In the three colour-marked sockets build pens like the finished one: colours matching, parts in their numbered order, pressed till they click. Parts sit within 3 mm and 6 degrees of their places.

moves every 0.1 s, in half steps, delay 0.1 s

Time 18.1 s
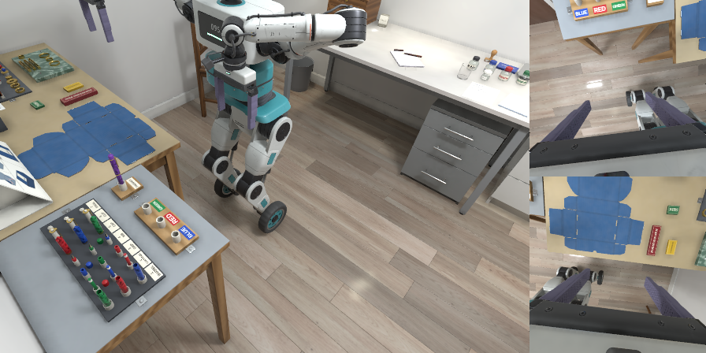C546 R347632564500600500428500569128e375576633 L483652461500600500427500569128e558580464

hold
B500500502
B500500507
B500500515
B500500522
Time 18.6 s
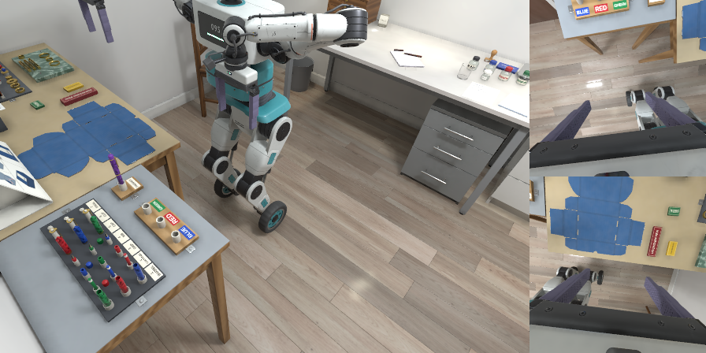C546 R347633561500600500426500567128e373576630 L485651461500600500426500567128e560580465

B500500530
R499500498 L502500499 B500500537
B500500543
B500500549
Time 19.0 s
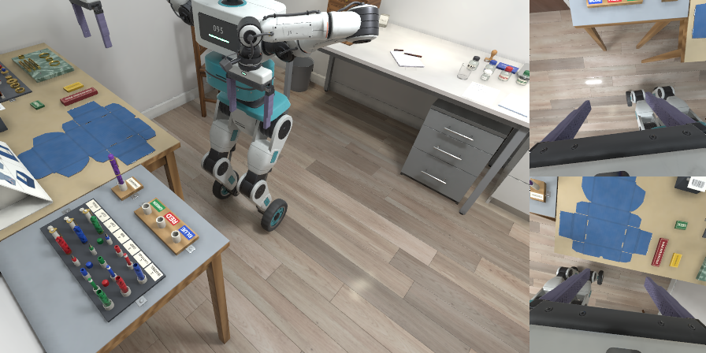C546 R349633546500600500419500559128e368576618 L498652462500600500419500559128e572580474

B500500555
R502500499 B500500560
B500500565
B500500570
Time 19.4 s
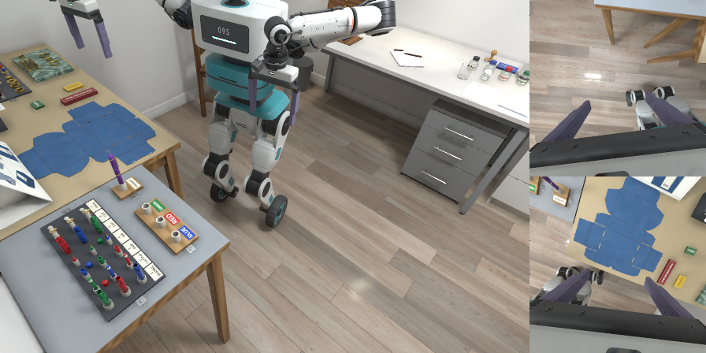C546 R356633521500600500410500544128e361576595 L517652465500600500410500543128e588580491

R499500498 B500500574
L502500501 B500500577
B500500579
B500500581
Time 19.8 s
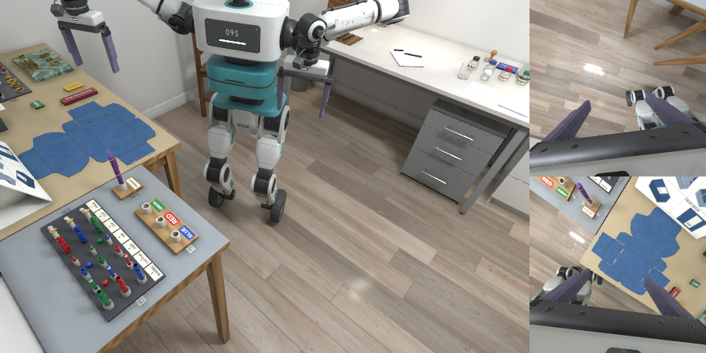C546 R369633496500600500403500525128e359576573 L538652474500600500403500524128e600581510

B500500583
B500500584
B500500583
B500500582
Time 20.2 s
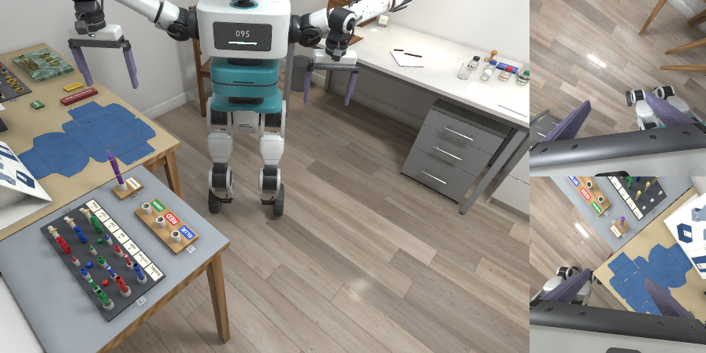C546 R395633466500600500400500496128e365576534 L563652493500600500400500496128e614581549

B500500581
B500500579
B500500577
B500500573
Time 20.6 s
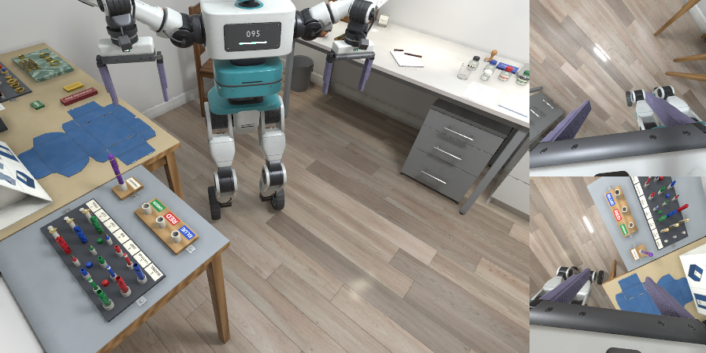C546 R423633447500600500404500472128e377576506 L580652514500600500404500472128e616581580

B500500569
B500500565
L499500498 B500500560
B500500554
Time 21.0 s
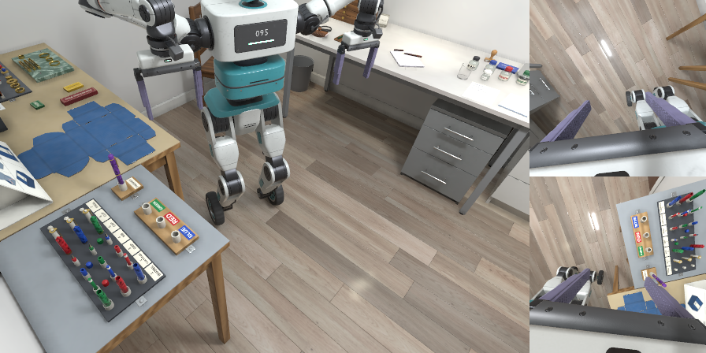C546 R449633437500600500411500454128e392576485 L590652533500600500412500453128e611581605

R498500501 B500500548
B500500542
B500500536
B500500529
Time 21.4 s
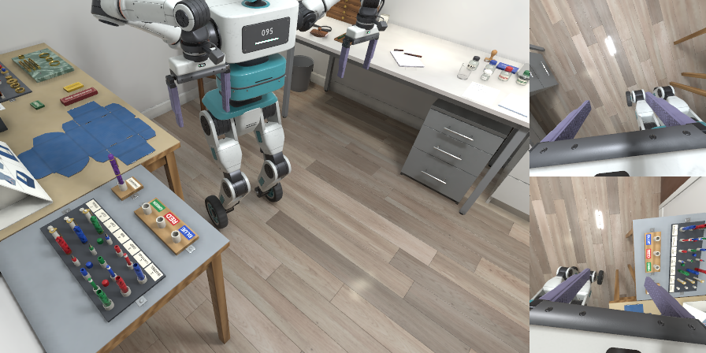C546 R467633433500600500418500442128e404576474 L594652547500600500418500442128e605580622

B500500521
R498500501 L499500498 B500500514
B500500507
R498500501 B503500499
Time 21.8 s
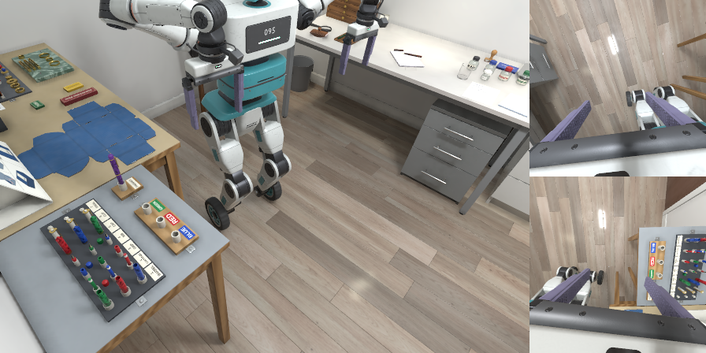C546 R473633433500600500421500439128e409576470 L595652552500600500421500438128e603580627

B511500490
B521500481
B531499473
R499502496 L501500496 B540499466
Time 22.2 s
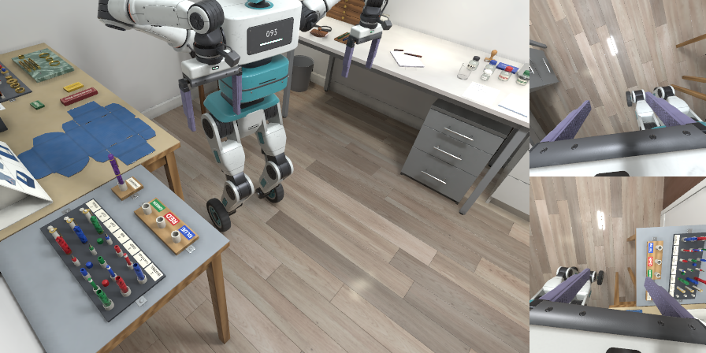C546 R471632427500600500418500443128e408576468 L598652540500600500418500443128e610580614

L499500496 B548498459
B554498452
B560497447
B564497444
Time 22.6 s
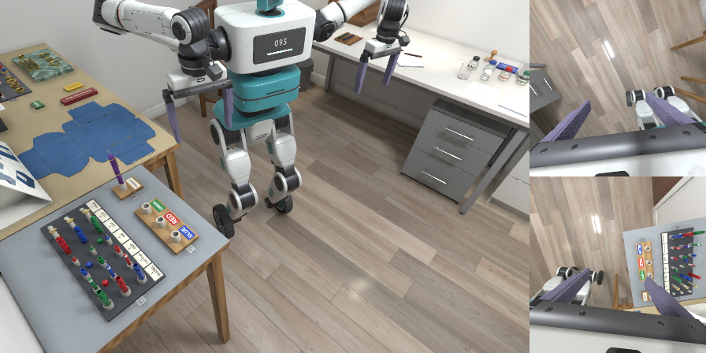C546 R463632412500600500411500455128e407577461 L606651505500600500411500455128e628580577

B567496442
L499500498 B568496440
R498500501 B568496440
B566496442
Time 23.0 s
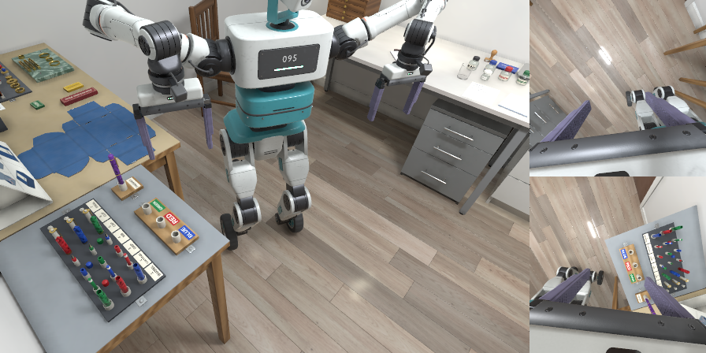C546 R451632393500600500404500472128e405577452 L608652459500600500404500471128e643580526

B562497445
B558497448
B552498453
R500500500 B545498460
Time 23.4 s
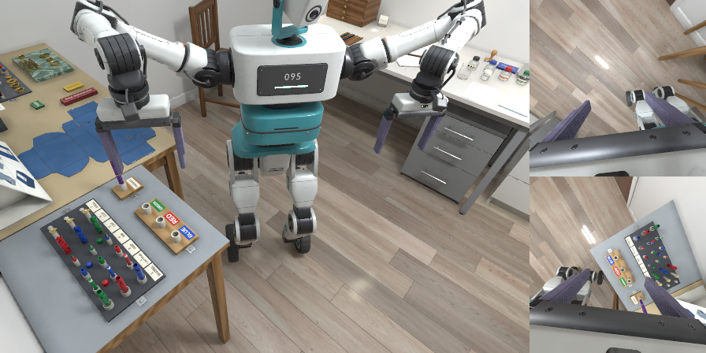C546 R437633379500600500401500487128e401577445 L603652420500600500401500487128e648580480

B537499468
B529499475
L501500504 B519500483
R502498501 B509500492
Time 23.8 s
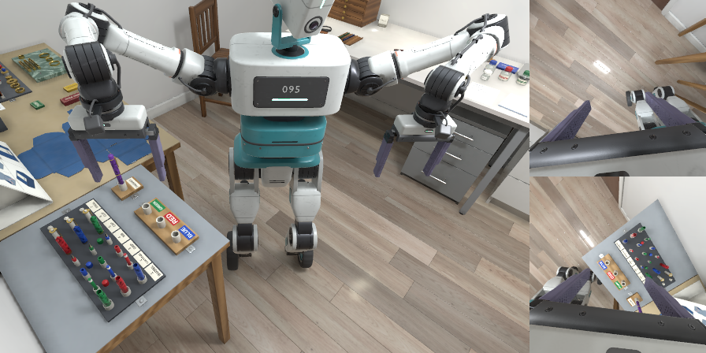C546 R429633373500600500400500495128e399577441 L598652400500600500400500495128e648580456

hold
hold
hold
R499502498
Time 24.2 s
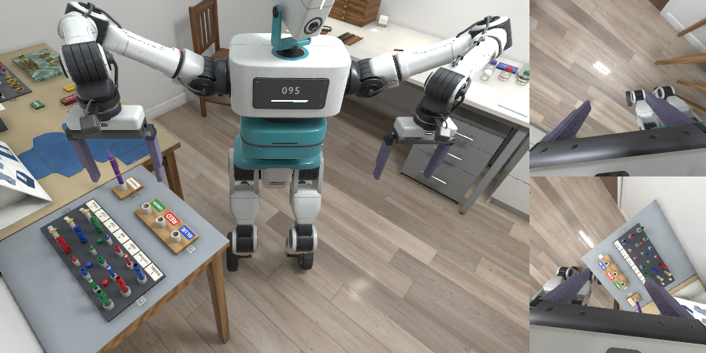C546 R430632373500600500400500496128e399576441 L598652400500600500400500495128e648580456

hold
hold
R498500494500502500460
R499506488500506500460
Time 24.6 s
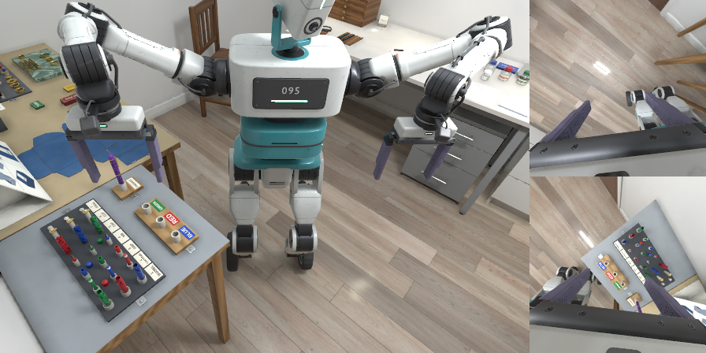C546 R429633372500600500400500496128e399576440 L598652400500600500400500495128e648580456

R496526478500514500460
R494546469500522500500
R493556465500530500460
R495558466500534500460
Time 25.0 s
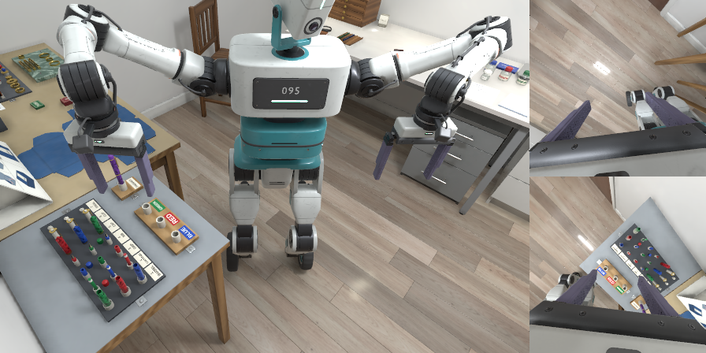C546 R428641366500600500401500512078e401577436 L598652400500600500400500495128e648580456

R494556470498536501460
R495550474498536501471
R496546476498536501500
R496544478498534499500
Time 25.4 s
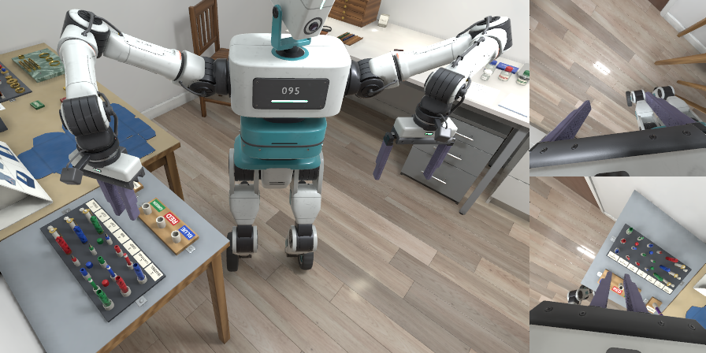C546 R428652360500600500408500539028e402578431 L598652400500600500400500495128e648580456

R496544478499534498500
R497546480500536500500
R497548480498536501500
R496550478498536501500
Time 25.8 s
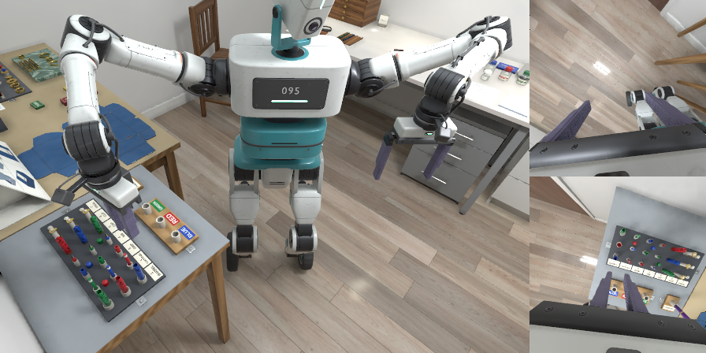C546 R427663356500600500421500562028e404579426 L598652400500600500400500495128e648580456

R496556478500536500500
R496566478500534500500
R497578480498532501500
R498586484498528499500
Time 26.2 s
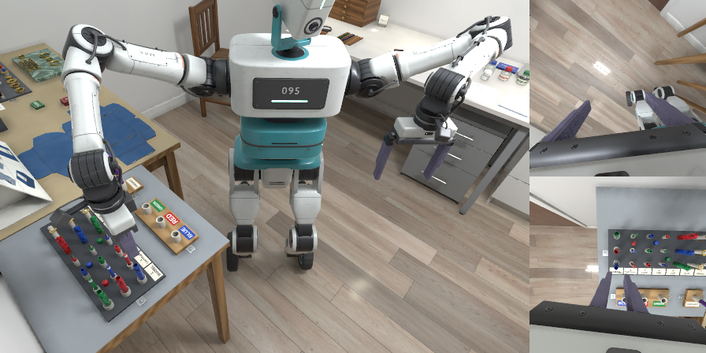C546 R426677351500600500440500580028e407583419 L598652400500600500400500495128e648580456

R497580490499516498500
R499568498500506500500
R500548500
R500532500
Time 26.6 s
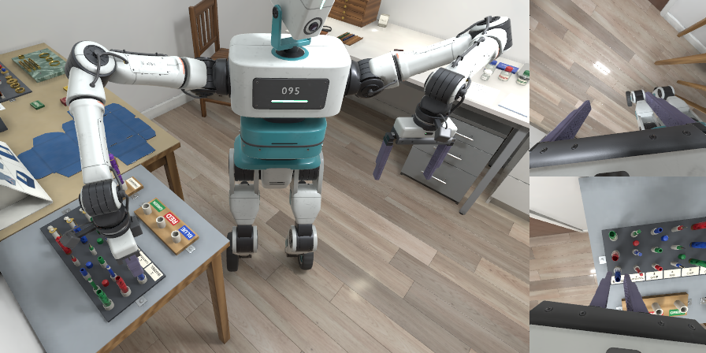C546 R426692350500600500447500585028e408588414 L598652400500600500400500495128e648580456

R500518500
R500510500
hold
hold
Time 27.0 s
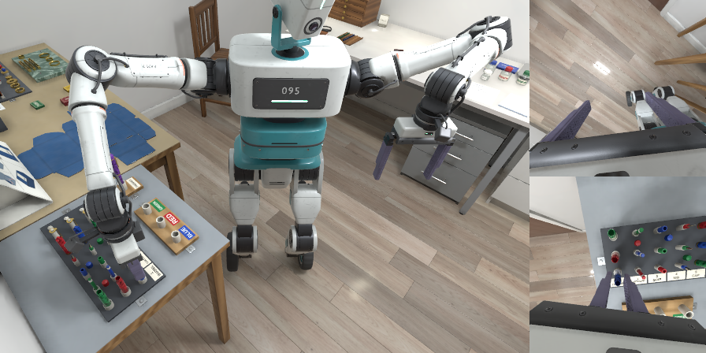C546 R426695350500600500446500584028e408590413 L598652400500600500400500495128e648580456

R500500500
hold
hold
hold
hold
R500500500500500500472
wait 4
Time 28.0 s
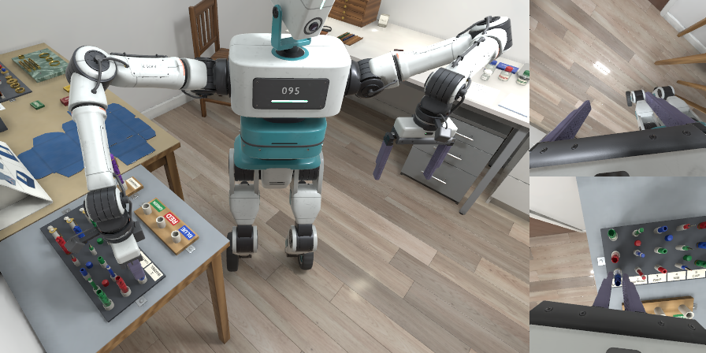C546 R426695350500600500446500584014e408590413 L598652400500600500400500495128e648580456

hold
R500492500
R500476500
R501458502
R503444503
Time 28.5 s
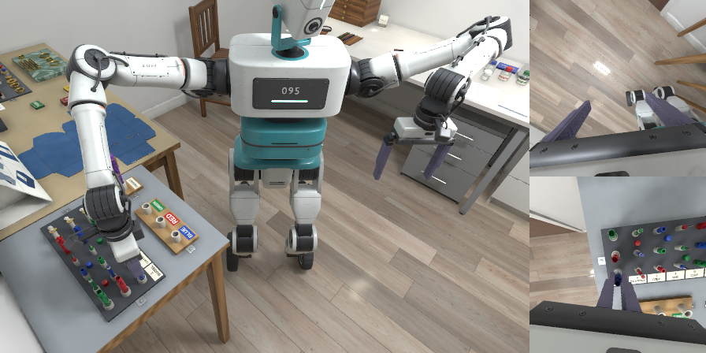C546 R426691350500600500446500584014e408587415 L598652400500600500400500495128e648580456

R511438518
R521444540
R534456566
R546470583e475478556
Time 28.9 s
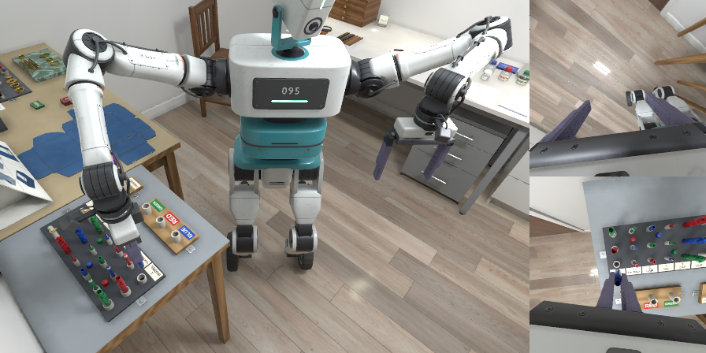C546 R429679356500600499446501584014e405580423 L598652400500600500400500495128e648580456

R551486592e477486554
R551500592e483488546
R543512578e488492532
R531522556e493498514
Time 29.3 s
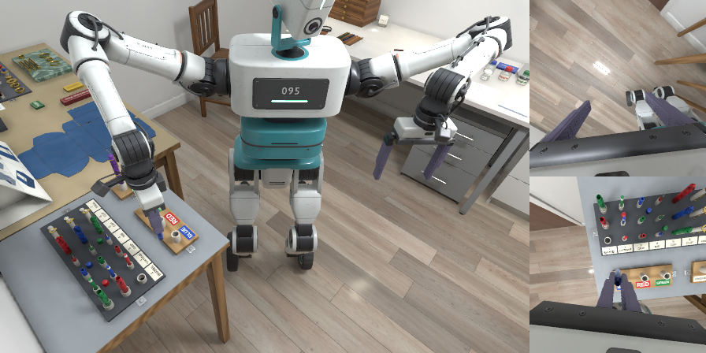C546 R440677376500600499446501584014e401578433 L598652400500600500400500495128e648580456

R517528533e498502501
R508528514
R503524503
R499516498
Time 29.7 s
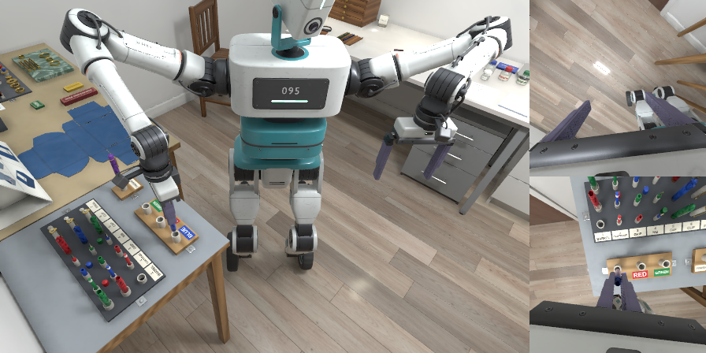C546 R443682382500600500446500584014e401578432 L598652400500600500400500495128e648580456

R499508498
hold
R500500500
hold
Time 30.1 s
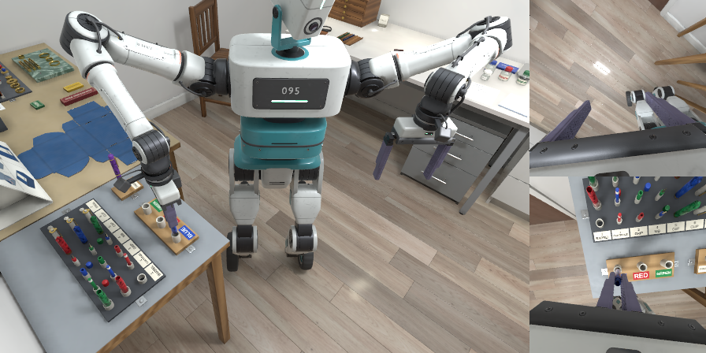C546 R443684382500600500446500584014e401579432 L598652400500600500400500495128e648580456

hold
R500504500
R500508500
R500518500
R500528500
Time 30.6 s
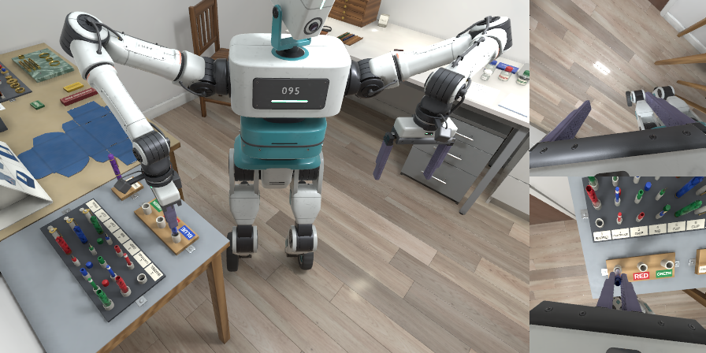C546 R443686382500600500446500584014e401579431 L598652400500600500400500495128e648580456

R500534500
R500532500
R500524500
R500516500
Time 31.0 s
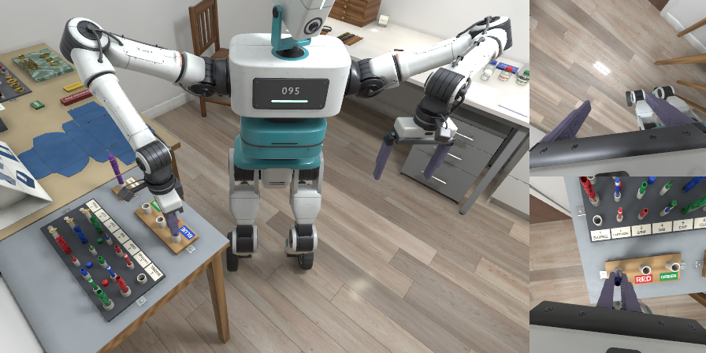C546 R443693382500600500446500584014e402581427 L598652400500600500400500495128e648580456

hold
hold
R500500500500500500514
hold
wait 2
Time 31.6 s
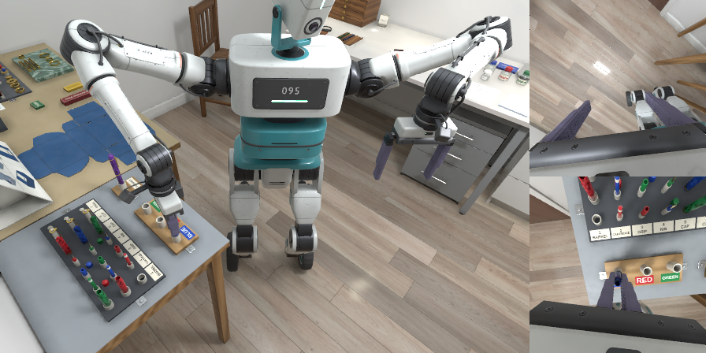C546 R443693382500600500446500584020e402581427 L598652400500600500400500495128e648580456

hold
hold
R500498500
R500486500
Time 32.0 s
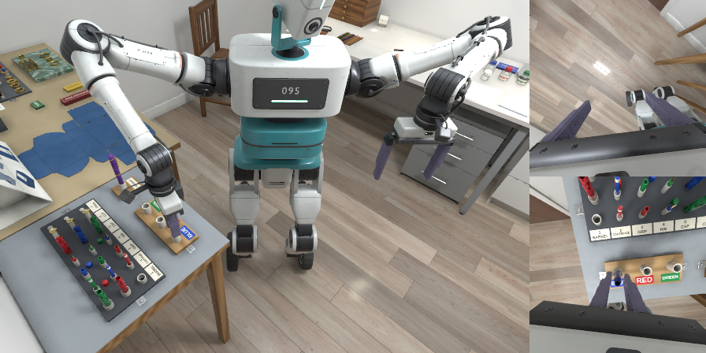C546 R443693382500600500446500584028e402581427 L598652400500600500400500495128e648580456

R499470498
R497446495
R493428487
R482424470
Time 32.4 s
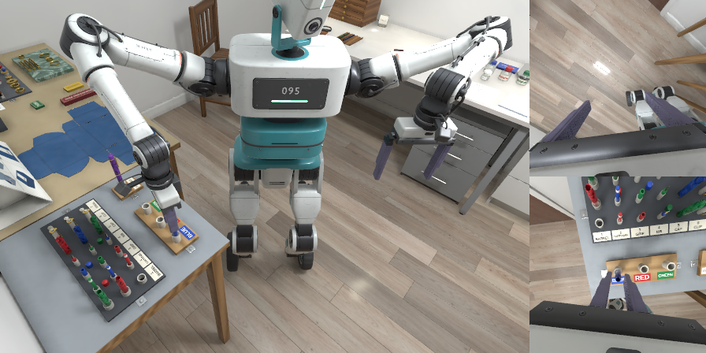C546 R442685381500600500446500584028e402579430 L598652400500600500400500495128e648580456

R466432449
R455448431
R448466418
R444486413
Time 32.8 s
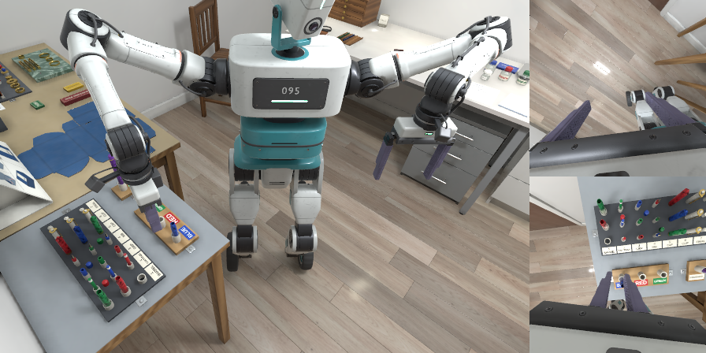C546 R433670366500600500446500584028e403578430 L598652400500600500400500495128e648580456

R444502411
R444520413
R448538418
R459558436
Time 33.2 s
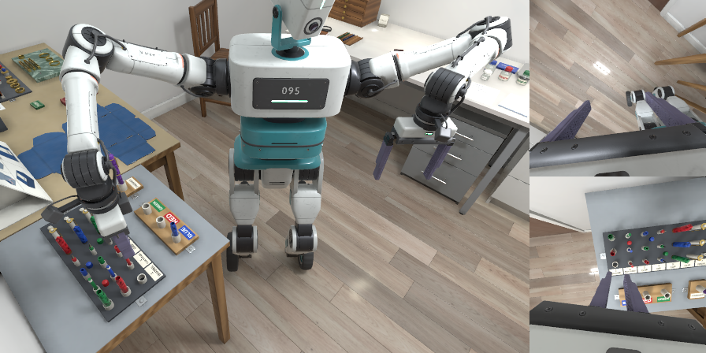C546 R422674348501600501446499584028e408584417 L598652400500600500400500495128e648580456

R472570456
R485572475
R494568491
R498552499
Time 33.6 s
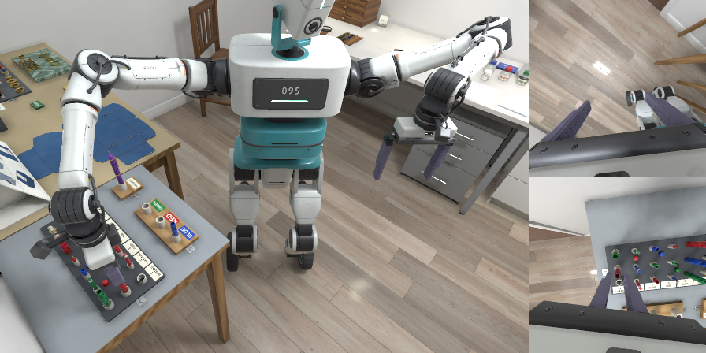C546 R418689342500600501446500584028e410592410 L598652400500600500400500495128e648580456

R500534500
R502520499
R500512500
hold
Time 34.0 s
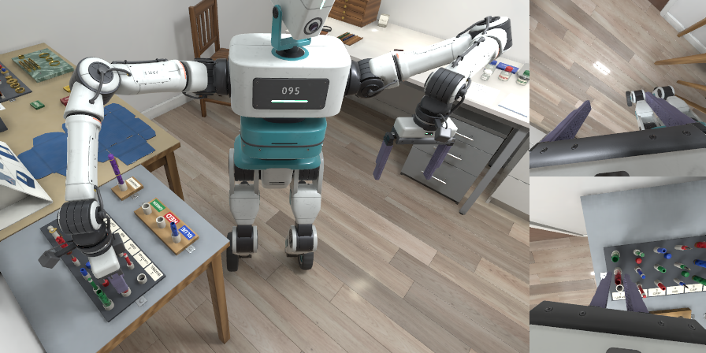C546 R418694341500600500446500584028e411594409 L598652400500600500400500495128e648580456

hold
hold
R500500500500500500472
hold
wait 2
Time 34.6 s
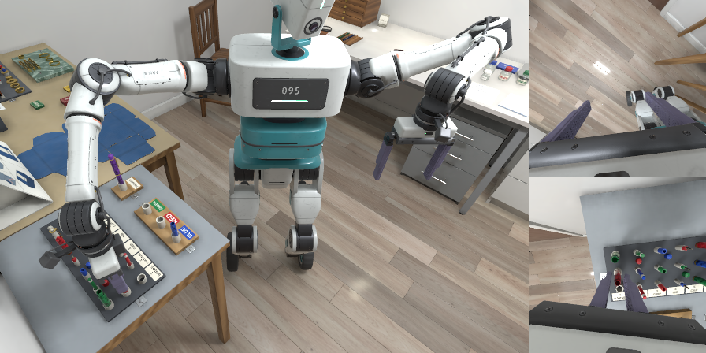C546 R418695341500600500446500584022e411594409 L598652400500600500400500495128e648580456

hold
hold
R500492500
R500478500
R501462502
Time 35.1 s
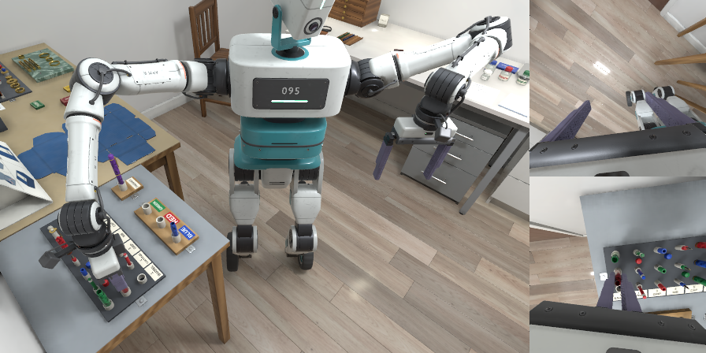C546 R418693341500600500446500584014e410593409 L598652400500600500400500495128e648580456

R501448504
R504444515
R508446537
R514452562
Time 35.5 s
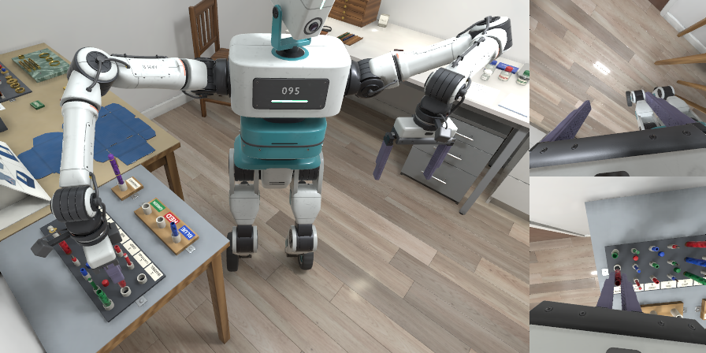C546 R418682344500600500446500584014e408587415 L598652400500600500400500495128e648580456

R518460584
R521470596
R522478602
R523486604
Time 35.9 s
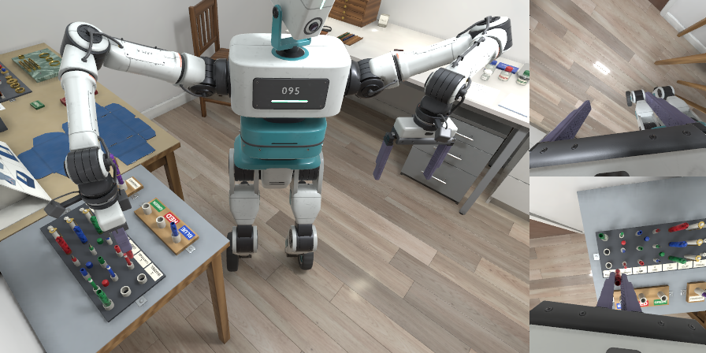C546 R422674362500600499446501584014e399581433 L598652400500600500400500495128e648580456

R521494604502500499500
R522504602e458532579
R521514598e465540571
R516526578e475534554
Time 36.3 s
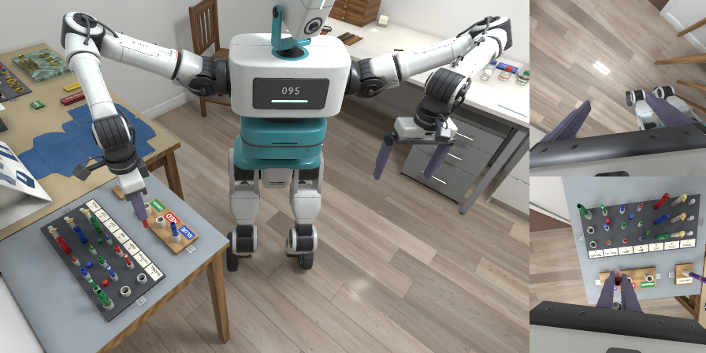C546 R427674384500600499446501584014e390587450 L598652400500600500400500495128e648580456

R512536553e485522531
R506538530
R503532512
R501524504
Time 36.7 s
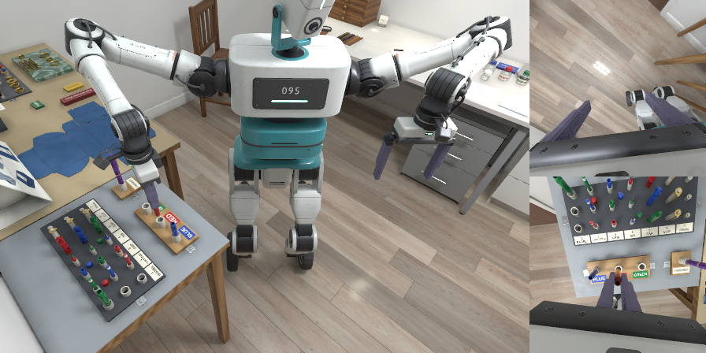C546 R429681394500600500446500584014e388591453 L598652400500600500400500495128e648580456

R500514500
R500506500
R500502500
hold
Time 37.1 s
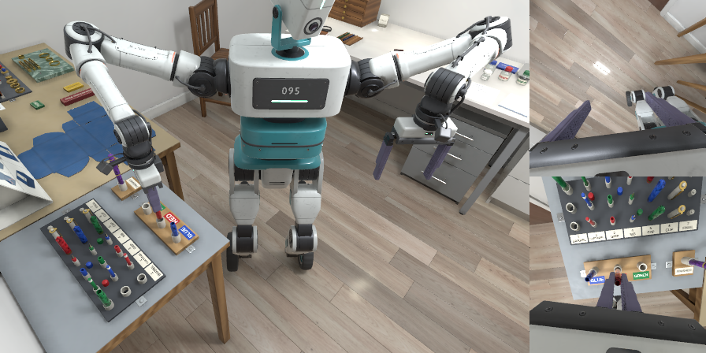C546 R429684395500600500446500584014e388592453 L598652400500600500400500495128e648580456

hold
R500502500
R499508498
R499518498
R500528500
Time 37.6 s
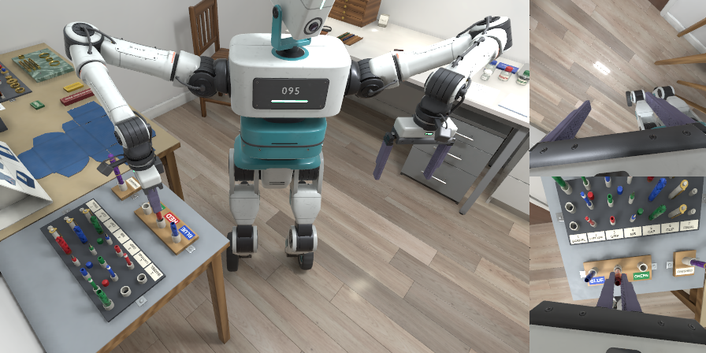C546 R429686394500600500446500584014e388592452 L598652400500600500400500495128e648580456

R500534500
R500532500
R500524500
R500516500
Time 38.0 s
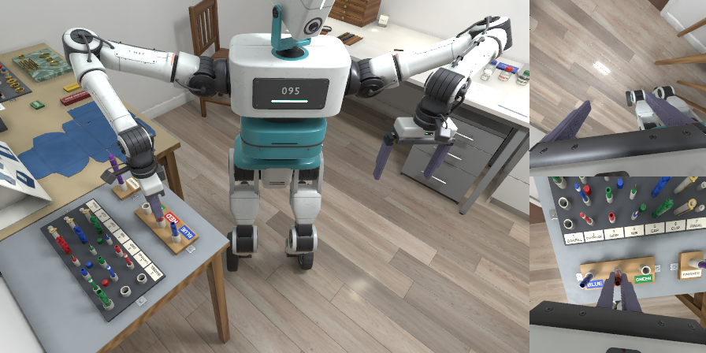C546 R429692394500600500446500584014e387595450 L598652400500600500400500495128e648580456

hold
R500502500
hold
hold
R500502500500500500514
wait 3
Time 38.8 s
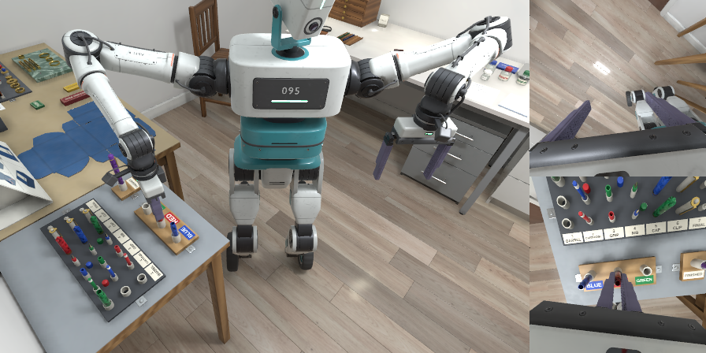C546 R429693394500600500446500584014e387596450 L598652400500600500400500495128e648580456

hold
R500500500
R500490500
R500478500
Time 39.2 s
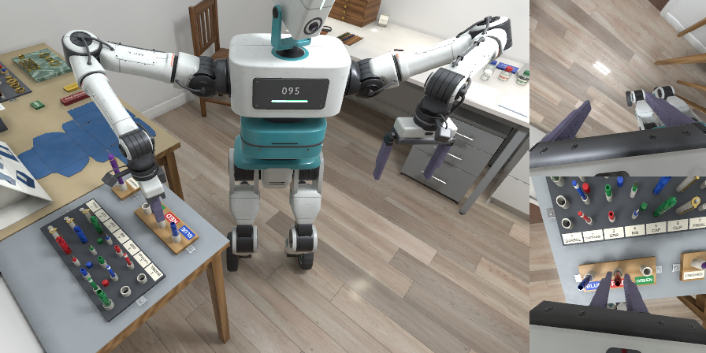C546 R429693394500600500446500584028e387596450 L598652400500600500400500495128e648580456

R500464500
R499450498
R494444485
R488450462
